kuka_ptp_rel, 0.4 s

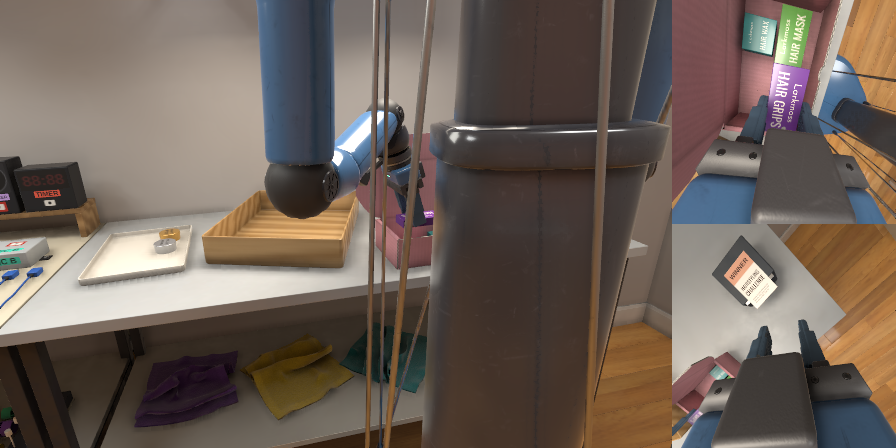R joints 20 2 127 0 -105 0, 465 -356 965, 39 -14 -91, -34 -94 0, 40. L joints -25 -12 119 14 -95 -46, 349 30 841, 8 -30 -95, -96 -27 0, 44. Torso joints 692. Base. Camera -477 162 1121, 94 4 -34, 4 -100 -3

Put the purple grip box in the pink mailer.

R: PTP_REL {A1 -0.05, A2 -0.02, A3 0.07, A4 -0.04, A5 -0.03, A6 0.03}
L: PTP_REL {A1 -0.05, A2 -0.77, A3 -7.02, A4 -0.03, A5 7.59, A6 -1.80}
L: GRIP(40.5)
